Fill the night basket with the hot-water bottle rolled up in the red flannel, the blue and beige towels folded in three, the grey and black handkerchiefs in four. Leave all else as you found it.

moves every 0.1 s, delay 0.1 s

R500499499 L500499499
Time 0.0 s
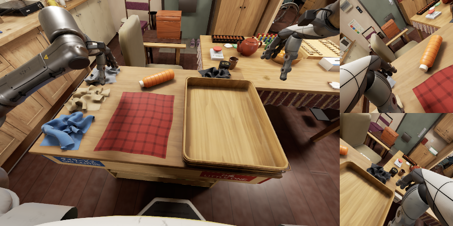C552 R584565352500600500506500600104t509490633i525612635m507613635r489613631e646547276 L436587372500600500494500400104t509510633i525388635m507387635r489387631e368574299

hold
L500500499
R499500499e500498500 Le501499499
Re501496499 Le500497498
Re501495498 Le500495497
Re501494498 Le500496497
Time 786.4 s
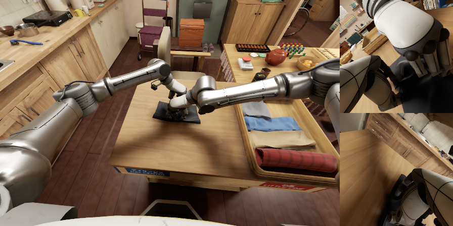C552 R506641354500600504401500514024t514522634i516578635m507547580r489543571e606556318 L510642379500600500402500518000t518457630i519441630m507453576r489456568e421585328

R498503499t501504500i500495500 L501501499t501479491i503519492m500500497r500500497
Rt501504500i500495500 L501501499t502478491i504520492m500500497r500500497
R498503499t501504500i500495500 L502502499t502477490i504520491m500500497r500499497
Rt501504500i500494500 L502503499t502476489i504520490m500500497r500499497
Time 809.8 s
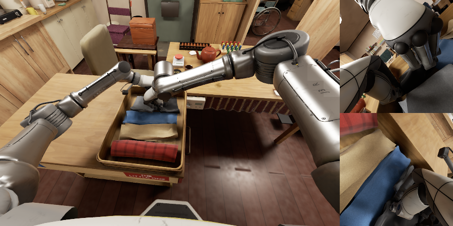C552 R484636366532593517405531506000t517540633i518556635m507547573r489545564e569547330 L485636391539591516408538506000t517458633i518442634m507453571r489456565e398596313

Rt498488501i498518500m500500503r500499507 Lt497515501i498485502r500501506
Ri499512501m500500502 Lt499509501i499491501m500500505
Rt500498500i500503500m500500502r500500502 Li499498500m500500502
Rm500500502 Lr500500501
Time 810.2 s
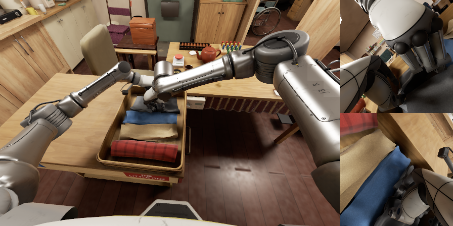C552 R484636366532593517405531506014t515530634i517573635m507547578r489543571e568547330 L485636391539591515408538506014t515471634i516428635m507453580r489457571e398596313

Ri500499500m500500502
Rm500500502
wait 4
R501498499 L501498498500500501500
R500495498501500501500 L500495498500500502500
R499492498501499502500 L500492499500500503500
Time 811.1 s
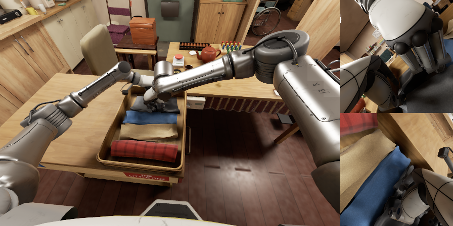C552 R484636366532593517405531506014t515530634i517572635m507547580r489543571e569547330 L485636391538591515407537506014t515471634i516428635m507453580r489457571e398595313

R499490498500499503500 L500490499500500504500
R500488498500500503500 L500487499500500505500
R500485498500500504500 L500485499500500506500
R500483498499500505500 L501484499499500506500
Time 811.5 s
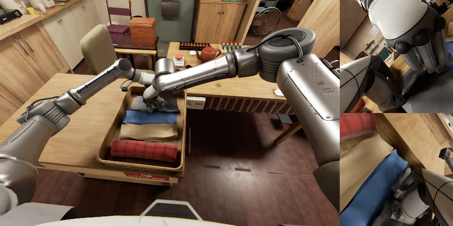C552 R483632365528594518404527506014t515530634i517572635m507547580r489543571e572545330 L484632391532594515405531506014t515471634i516428635m507453580r489457571e397591315

R500484499499501506500 L501483500499500506500
R500484499499501506500 L501483500499500506500
R501484499498500505500 L501483500498501506500
R502484498498500505500e508493498 L500484499498501506500
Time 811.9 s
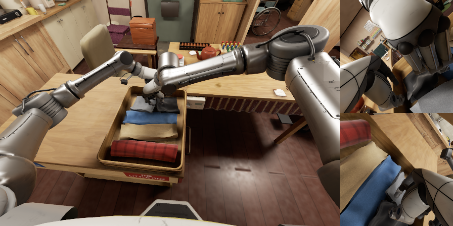C552 R482625365520597516402519506014t515530634i517572635m507547580r489543571e576543329 L484625391523596513403523505014t515471634i516428635m507453580r489457571e397585318

R504484499498501505500 L498484499498500506500
R506484499498501505500 L497485499499500505500
R508485499498500505500 L497486499499500505500e503485507
R510486499498500505500 L496487499498500505500e502485505
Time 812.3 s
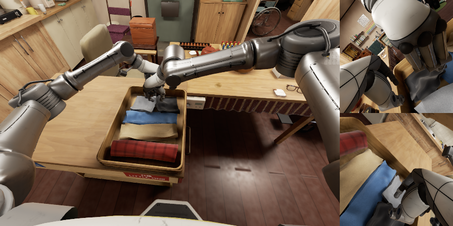C552 R484618365513598513401512506014t515530634i517572635m507547580r489543571e582540328 L483619391516598511401515506014t515471634i516428635m507453580r489457571e397578321

R512488499498501504500 L495488498498500504500
R513489498498501503500 L495489498499500504500
R513489498498501503500 L494491498499499504500
R513490499499501503500 L494491498499499503500
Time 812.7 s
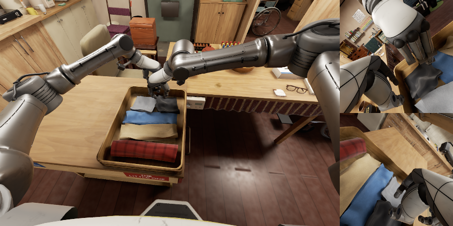C552 R488614365507599510400506507014t515530634i517572635m507547580r489543571e589539325 L480615391509599509401509505014t515471634i516428635m507453580r489457571e397574322

R514492499499501503500 L493492498499500502500
R515492499498501502500 L493493498499500502500
R515492499498500502500 L493494498499499502500
R515493499499500502500 L494494497499499502500
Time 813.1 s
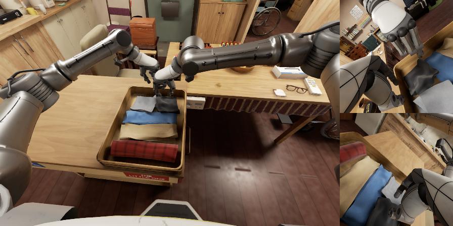C552 R494610365503600508400503508014t515530634i517572635m507547580r489543571e595539323 L476612390506600507400506504014t515471634i516428635m507453580r489457571e395571322

R514494498499501502500 L494495497499500502500
R513495499 L494496498499500501500
R511496499 L495497498499499501500
R509497499499500500500 L496497498
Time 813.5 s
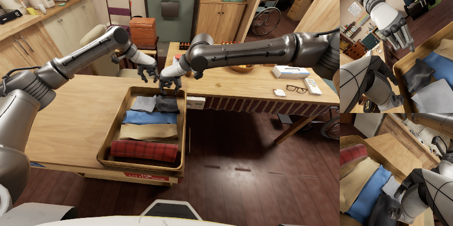C552 R500608365501600507400500509014t515530634i517572635m507547580r489543571e600538321 L473610390504600506400504503014t515471634i516428635m507453580r489457571e394570322

R506498498 L497497498
R504498499
hold
R501499499500501501500
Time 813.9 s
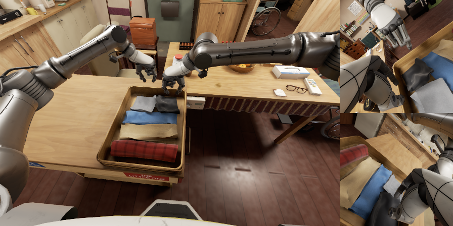C552 R502607365501600506400500509014t515530634i517572635m507547580r489543571e602538320 L472610389503600505400503502014t515471634i516428635m507453580r489457571e393570321

hold
R500499499500500500500
R500502499t499495500i499504500 L498498498
R499506501499500500500t499491500i500508500e493503504 L494495497499500500500
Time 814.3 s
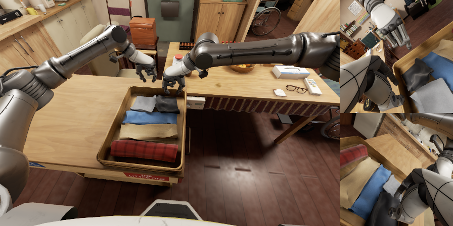C552 R502607365500600505400500509014t515530634i517573635m507547580r489543571e602539320 L472610389503600505400503503014t515471634i516428635m507453580r489457571e393570321

R497512503t498489500i500510500 L489493496498500501500
R496516504499501500500 L485490496498499501500
R496520505498501500500 L480488494498499501500
R496522505498501500500 L477486492498499502500
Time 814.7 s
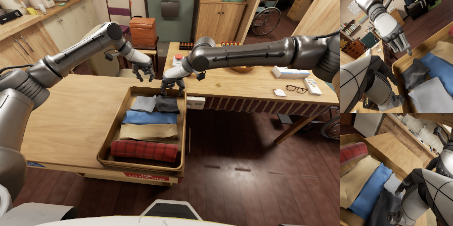C552 R501614367500600503401500510031t513518634i516583635m507547580r489543571e599543322 L467607388502600503400502502014t515471634i516428635m507453580r489457571e389567319

R496523505498501500500 L475486491498499502500
R497521505 L475486490498499501500
R498518503499500501500 L474486490498498500500
R499514501 L474487489499498500500e483490488
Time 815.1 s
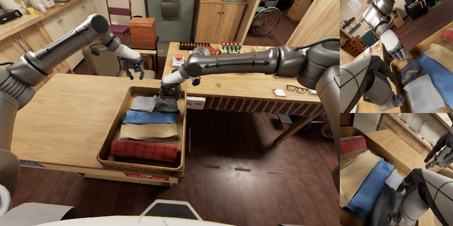C552 R499623369500600500401500511031t513518634i516583635m507547580r489543571e595550323 L455601384501600500400501500014t515471634i516428635m507453580r489457571e382564314

R499513500500501500500 L474487488500498501500
R499512499 L474487487500498501500
R500511500e496506501 L475488486499497500500
R501510500e496505501 L475489486499497500500
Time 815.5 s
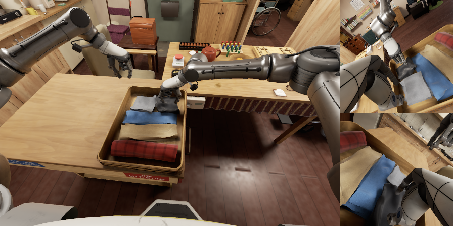C552 R498629370500600499401500512031t513518634i516583635m507547580r489543571e594553324 L444596379500600500400500496014t515471634i516428635m507453580r489457571e373559307

R500509500501501500500 L476489486500497500500
R500507499 L477490486500497500500
R500505498 L479492487500497500500
R501503499 L483493489499498500500
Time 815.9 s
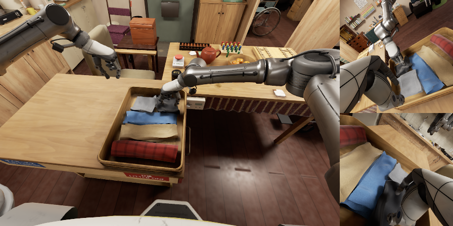C552 R498634370500600500401500513031t513518634i516583635m507547580r489543571e593555324 L433592373500600500400500492014t515471634i516428635m507453580r489457571e365556298

R501502499 L487495491499498501500
L491495493
L494496495500499500500
hold
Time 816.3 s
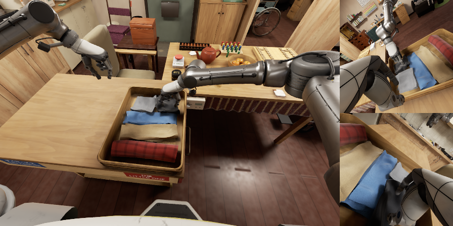C552 R498635371500600500401500513031t513518634i516583635m507547580r489543571e593556324 L428590370500600500401500489014t515471634i516428635m507453580r489457571e362554294

hold
hold
R501500499
R501501498 L501499498
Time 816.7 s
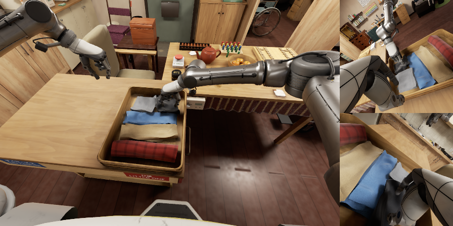C552 R498635371500600500401500513031t513518634i516583635m507547580r489543571e593556324 L427590370500600500401500489014t515471634i516428635m507453580r489457571e362554294

R501501497
R501502497
R501503497
R501503497
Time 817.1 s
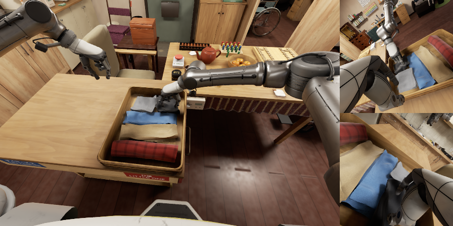C552 R498636370500600500401500513031t513518634i516583635m507547580r489543571e593557324 L427590370500600500401500489014t515471634i516428635m507453580r489457571e362554294

R501503496500501500500
R501504496
R501504496
R500503496
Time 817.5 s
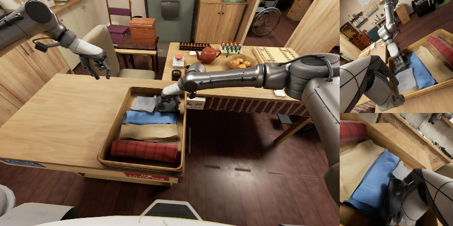C552 R498638369500600500401500514031t513518634i516583635m507547580r489543571e594557324 L427590370500600500401500489014t515471634i516428635m507453580r489457571e362554294

R500503496
R500503496
R501502497
R501501497
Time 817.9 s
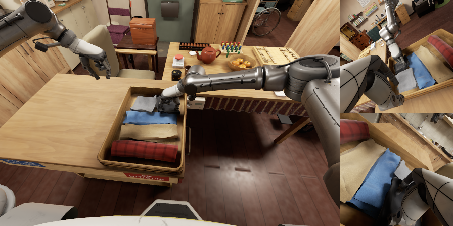C552 R498640368500600500401500514031t513518634i516583635m507547580r489543571e594558324 L427590370500600500401500489014t515471634i516428635m507453580r489457571e362554294

R501501497
hold
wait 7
R500500498
hold
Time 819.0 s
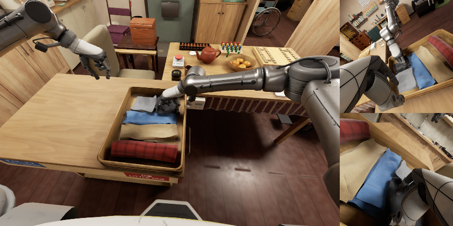C552 R498640367500600500401500514031t513518634i516583635m507547580r489543571e594559324 L427590370500600500401500489014t515471634i516428635m507453580r489457571e362554294

R501501498
R501501498500499501500
R501501498
R501502498
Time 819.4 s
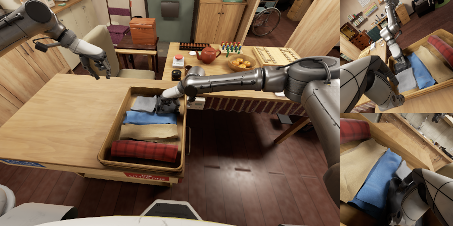C552 R498641367500600500401500513032t513517634i516583635m507547580r489543571e594559324 L427590370500600500401500489014t515471634i516428635m507453580r489457571e362554294

hold
R500503498t500501500
Ri499501501
hold
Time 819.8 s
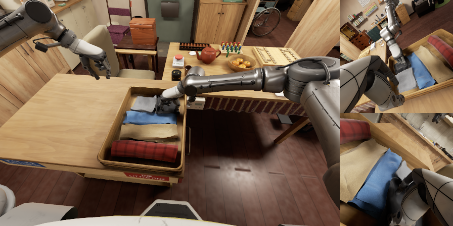C552 R498641367500600500401500513032t513517634i516583636m507547580r489543571e594559324 L427590370500600500401500489014t515471634i516428635m507453580r489457571e362554294

hold
hold
Rt500502501i500502500
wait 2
R501503498
Ri501502500
R501501498t501505500i501496500
R501497498t501508499i501492499
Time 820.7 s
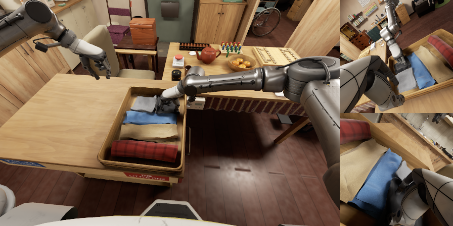C552 R498640367500600500401500513031t513518635i516583636m507547580r489543571e594559324 L427590370500600500401500489014t515471634i516428635m507453580r489457571e362554294

R501492498499500501500t502521495i502478495m500500497r500500497
R502487499t503532490i504469490
R501483500500503500500t499494501i499507501m500500501r500500501e499488502
R499482501500507500500
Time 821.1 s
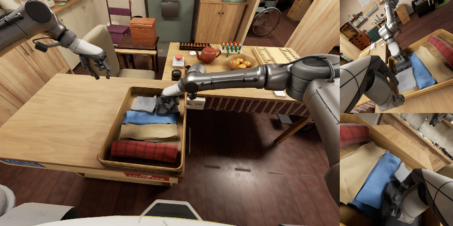C552 R498635367500600499401500515000t517541630i519560631m507547578r489543569e595555324 L427590370500600500401500489014t515471634i516428635m507453580r489457571e362554294

R499485502500508500500
R500493501500505500500
hold
hold
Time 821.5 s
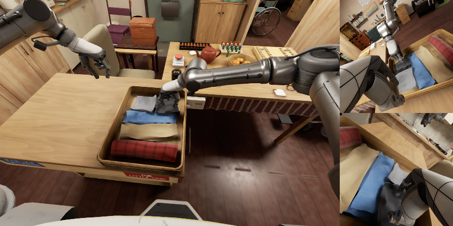C552 R498631368500600499402500522025t514522634i516579635m507547580r489543571e595552324 L427589370500600500401500489014t515471634i516428635m507453580r489457571e362554294

R500498499500503500500
R499496500500505500500
R499495501501508500500
R499494502501510500500
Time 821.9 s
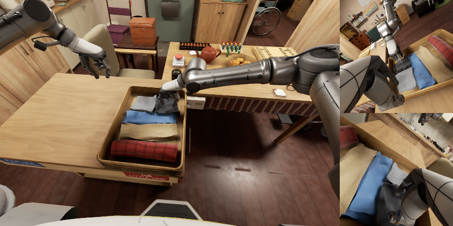C552 R497630369500600499404500529025t514522634i516579635m507547580r489543571e596552324 L427590370500600500401500489014t515471634i516428635m507453580r489457571e362554294

R498494503501512500500
R498494504501514500500
R497495503500515500500
R497496502500515500500
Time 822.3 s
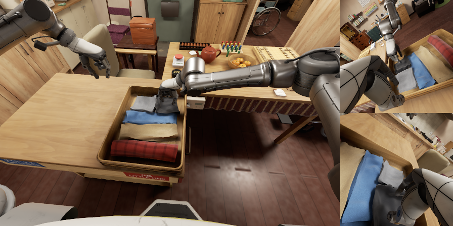C552 R496628371500600500412500548025t514522634i516579635m507547580r489543571e596554323 L427589370500600500401500489014t515471634i516428635m507453580r489457571e362554294

R497497503501515500500
R498497504501515501500
R498498503500515501500
R497497503500515500500
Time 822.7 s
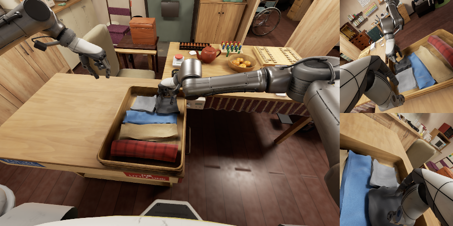C552 R494627373500600500426500567025t514522634i516579635m507547580r489543571e595560323 L427589370500600500401500489014t515471634i516428635m507453580r489457571e362554294

R497498502500515500500e490508503
R497498502500515500500
R497498503501515500500
R497498503501515500500
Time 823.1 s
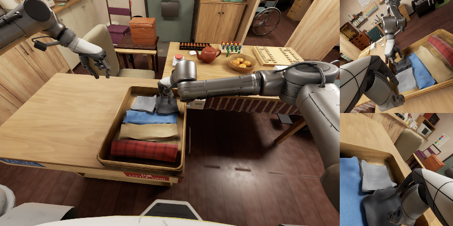C552 R493626374500600500443500582025t514522634i516579635m507547580r489543571e592563324 L427590370500600500401500489014t515471634i516428635m507453580r489457571e362554294

R498498502500514500500
R498499502500513500500
R498499502500512499500
R498499501500510499500
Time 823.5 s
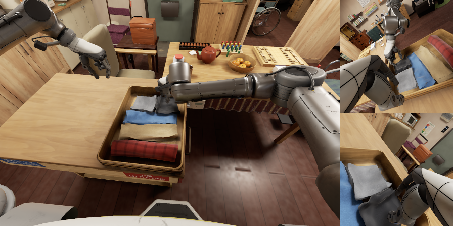C552 R491626376500600500461500592025t514522634i516580635m507547580r489543571e587566325 L427590370500600500401500489014t515471634i516428635m507453580r489457571e362554294

R499498500501507500500e491500503
R500499500501505500500
hold
hold
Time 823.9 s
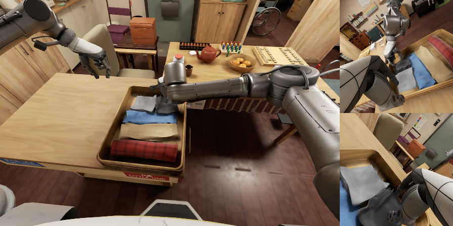C552 R491626376500600500468500595025t514522634i516580635m507547580r489543571e585566326 L427589370500600500401500489014t515471634i516428635m507453580r489457571e362554294

R501499499500500500500
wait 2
R501500499500501500500
R501501499500502500500
R502503500500503500500
R502504501500503500500
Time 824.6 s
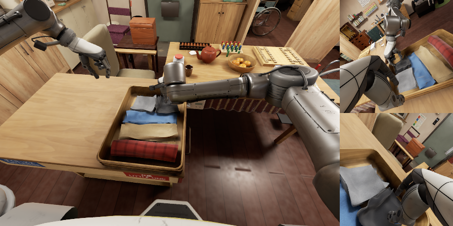C552 R491626377500600500470500596025t514522634i516579635m507547580r489543571e584567326 L427589370500600500401500489014t515471634i516428635m507453580r489457571e362554294

R502505501500504500500
R502505501500505500500
R502506501500505500500
R502506501500504500500
